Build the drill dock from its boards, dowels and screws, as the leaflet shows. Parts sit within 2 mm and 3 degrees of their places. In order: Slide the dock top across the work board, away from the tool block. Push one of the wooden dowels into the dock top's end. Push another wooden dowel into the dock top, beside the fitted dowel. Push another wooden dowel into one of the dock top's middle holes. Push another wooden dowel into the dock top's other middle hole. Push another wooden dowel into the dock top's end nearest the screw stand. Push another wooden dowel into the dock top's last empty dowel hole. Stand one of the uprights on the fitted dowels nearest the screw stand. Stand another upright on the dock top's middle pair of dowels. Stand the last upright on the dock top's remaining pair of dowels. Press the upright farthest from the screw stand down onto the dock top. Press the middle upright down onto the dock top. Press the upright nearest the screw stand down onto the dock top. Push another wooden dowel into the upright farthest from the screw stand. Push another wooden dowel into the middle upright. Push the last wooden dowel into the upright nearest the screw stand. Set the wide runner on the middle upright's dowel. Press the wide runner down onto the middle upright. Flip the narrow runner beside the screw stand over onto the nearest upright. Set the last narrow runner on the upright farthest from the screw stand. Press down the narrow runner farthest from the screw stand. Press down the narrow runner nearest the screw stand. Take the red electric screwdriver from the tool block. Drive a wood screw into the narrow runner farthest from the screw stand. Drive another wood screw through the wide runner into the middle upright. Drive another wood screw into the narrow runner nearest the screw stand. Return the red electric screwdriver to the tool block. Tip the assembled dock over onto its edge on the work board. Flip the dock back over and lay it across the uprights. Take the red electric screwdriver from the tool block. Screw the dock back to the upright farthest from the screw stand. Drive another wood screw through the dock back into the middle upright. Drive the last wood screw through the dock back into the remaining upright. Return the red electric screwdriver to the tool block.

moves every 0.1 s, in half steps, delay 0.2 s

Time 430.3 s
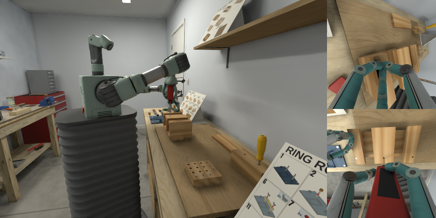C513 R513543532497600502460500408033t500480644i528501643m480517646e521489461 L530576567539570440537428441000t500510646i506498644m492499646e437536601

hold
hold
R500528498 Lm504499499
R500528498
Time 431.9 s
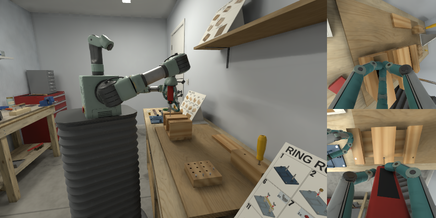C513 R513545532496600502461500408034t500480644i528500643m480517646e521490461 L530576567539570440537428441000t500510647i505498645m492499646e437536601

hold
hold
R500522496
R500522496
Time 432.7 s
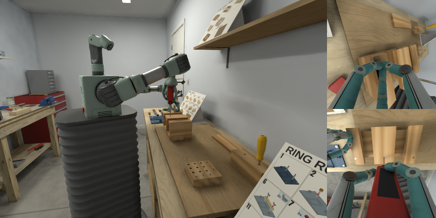C513 R513545532496600502461500408034t500480644i528500643m481517646e521490461 L530576567539570440537428441000t500510647i505498645m492499646e437536601

hold
hold
R500524498
hold
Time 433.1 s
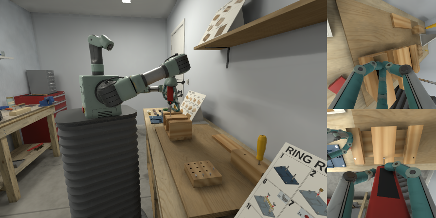C513 R513546532496600502461500408034t500480644i528500643m481517646e521490461 L530576567539570440537428441000t500510647i505498645m492499646e437536601

R500524496
hold
hold
R502524498
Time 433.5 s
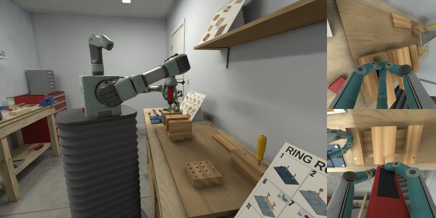C513 R513546532496600502461500408034t500480644i529500643m481517646e521490461 L530576567539570440537428441000t500510647i505498645m492499646e437536601

R502526498
hold
hold
hold
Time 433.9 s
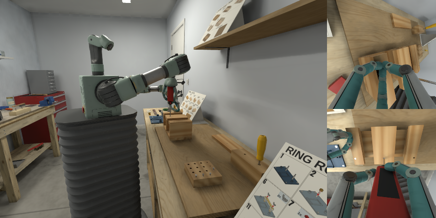C513 R513546532496600502461500408034t500480644i528500643m481517646e522490461 L530576567540570440537428441000t500510647i505498645m492499646e437536601

R500526496
hold
R500526496
hold
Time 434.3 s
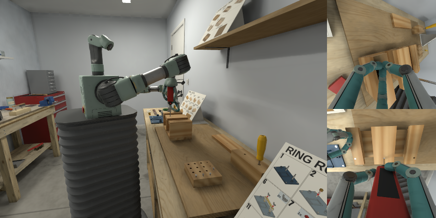C513 R513546532496600502461500408034t500480644i529500643m481517646e522491461 L530576567540570440537428441000t500510647i505498645m492499646e437536601

hold
R502526498
hold
R502526498
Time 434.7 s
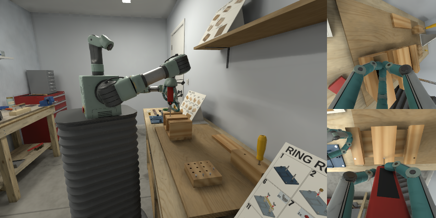C513 R513547532496600502461500408034t500480644i529500643m481518646e522491461 L530576567540570440537428441000t500510647i505498645m492499646e437536601

hold
R500526496
hold
R500528496
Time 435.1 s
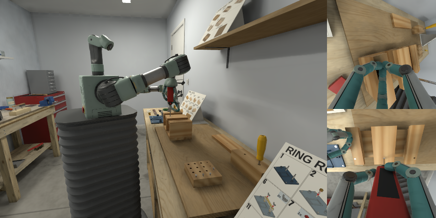C513 R513547532496600502461500408034t500480644i529500643m481518646e522491461 L530576567540570440537428441000t500510647i505498645m492499646e437536601

hold
hold
hold
R502528498
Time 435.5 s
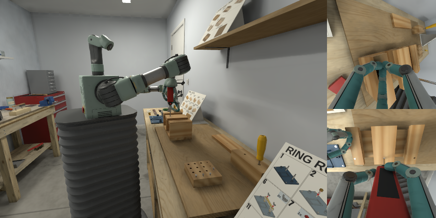C513 R513547532496600502461500408034t500480644i529500643m481518646e522491461 L530576567540570440537428441000t500510647i505498645m492499646e437536601

hold
R502528496
R502528496
hold
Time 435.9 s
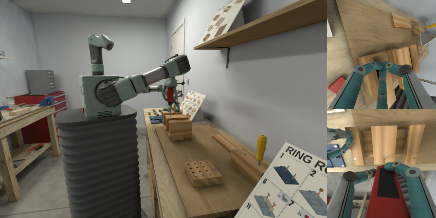C513 R513547532496600502462500408034t500481644i529500643m482518646e522491461 L530576567540570440537428441000t500510647i505498645m492499646e437536601

R502528496
R502530496
hold
hold
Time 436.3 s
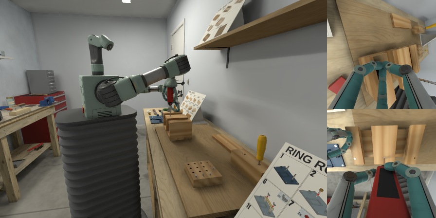C513 R513547532496600502462500407033t500481644i529499643m482519645e522491461 L530576567540570440537428441000t500510647i505498645m492499646e437536601

hold
R502532496
hold
hold
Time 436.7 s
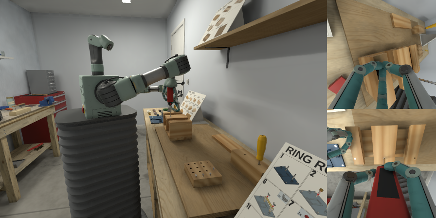C513 R513547532496600502462500407033t500481644i529499643m482519645e522491461 L530576567540570440537428441000t500510647i505498645m492499646e437536601

hold
hold
hold
hold
hold
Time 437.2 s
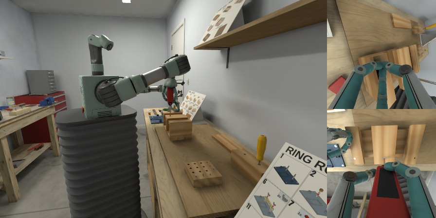C513 R513547532496600502462500408033t500481644i529499643m482519645e522491461 L530576567540570440537428441000t500510647i505498645m492499646e437536601

hold
hold
hold
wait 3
R500512496500502500500
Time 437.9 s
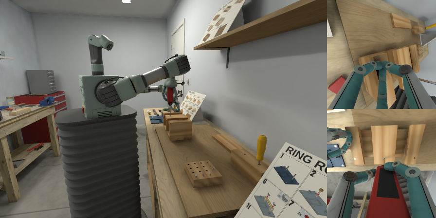C513 R513547532496600502462500408033t500481644i529499643m482519645e522491461 L530576567540570440537428441000t500510647i505498645m492499646e437536601

R498490496500500500500 Lt500496498
R499470488
R504454474 Li497498500
R515452437
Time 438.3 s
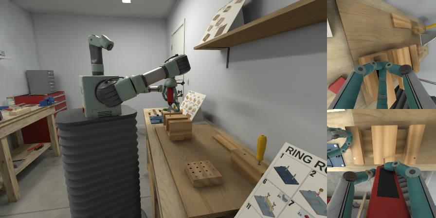C513 R513547532496600502462500407033t500481644i529499643m482518646e522491461 L531576567539569440538428442000t500510647i505498644m492499646e437536601

R527466402 Li498497500
R537484376
R544492367
R544496365
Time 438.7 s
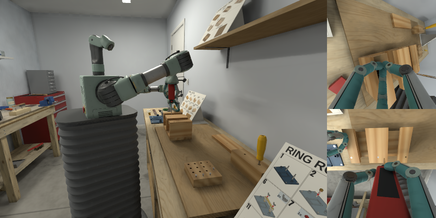C513 R515541523496600502462501408033t500481644i529499643m482518646e523487453 L531576567539569440538428442000t500510647i505498645m492499646e437536601

R542496365
R542496367
R542496367 Li498497500
R542496365
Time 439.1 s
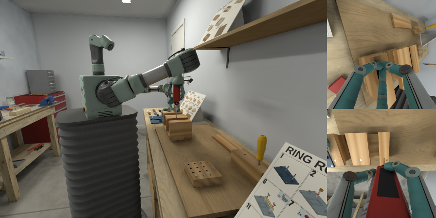C513 R522541501496600503462501408033t500481644i529499643m482518646e526488432 L531576567539570440538428442000t500510647i505498644m492499646e437536601

R542496365
R542496365
R542496367 Lm504499499
R542496367t500536473m543469454
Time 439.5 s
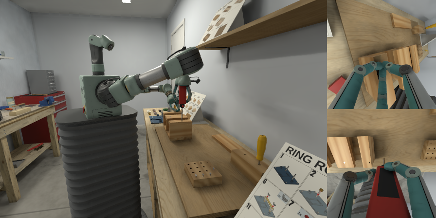C513 R529541479496600503462501408033t500481644i529499643m482518646e524490411 L531576567539570440538428441000t500510647i505498644m492499646e437536601

R540496369
R542498369 Li499498500
R542500369
R542508371
